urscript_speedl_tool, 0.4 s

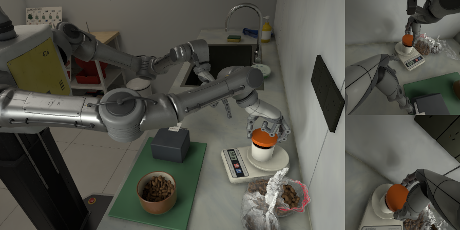R 250 552 633, 0 100 -1, 96 0 -28, 74, tips 11 5 134, 26 96 136, 7 95 135, -11 46 60. L 71 538 782, -42 76 -49, -91 -36 23, 85, tips 9 10 133, 28 -143 117, 5 -40 74, -10 -38 68. Base. Camera 686, -5 57 82, 100 10 0

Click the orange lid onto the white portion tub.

speedl(in_tool([0.003, 0.000, 0.013, 0.00, 0.00, 0.00]), a=5) # right
rq_move(109) # right
set_thumb([0.000, 0.000, 0.002]) # right
set_index([0.000, 0.000, 0.000]) # right
set_middle([0.000, 0.000, 0.000]) # right
set_ring([0.000, 0.000, 0.000]) # right
speedl(in_tool([0.000, 0.000, 0.000, 0.00, 0.00, 0.00]), a=5) # left
rq_move(45) # left
set_thumb([0.000, 0.000, 0.000]) # left
set_index([0.000, 0.000, 0.000]) # left
set_middle([0.000, 0.000, 0.000]) # left
set_ring([0.000, 0.000, 0.000]) # left
set_base([0.000, 0.000, 0.000])
